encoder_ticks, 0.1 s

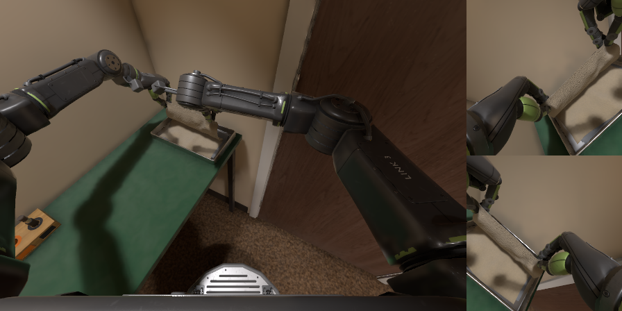R joints 83 -2 -86 73 38 -89 91, 583 78 138, 13 1 -99, 96 -27 12, 0, tips 16 41 125, 24 51 126, 8 49 126, -10 43 56, -22 42 51. L joints 86 39 -90 57 111 -47 -35, 672 247 128, 10 -6 -99, -74 67 -11, 0, tips 15 -41 124, 25 -50 126, 6 -52 125, -10 -43 56, -22 -42 51. Torso joints 392. Base. Head 0 52. Camera 100 2 554, 61 0 -79, 0 -100 0
2994,2030,1068,2883,2484,1032,3081,0,16,41,125,24,51,126,8,49,126,-10,43,56,-22,42,51,3029,2495,1021,2691,3306,1512,1655,0,15,-41,124,25,-50,126,6,-52,125,-10,-43,56,-22,-42,51,392,0,0,2048,2048,2639

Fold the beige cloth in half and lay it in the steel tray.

3011,2036,1054,2880,2475,1041,3079,0,16,56,120,22,44,123,6,42,123,-11,43,55,-22,42,51,3028,2482,1035,2673,3313,1527,1638,0,16,-52,119,22,-43,123,5,-46,122,-10,-43,56,-22,-42,51,392,0,0,2048,2047,2638
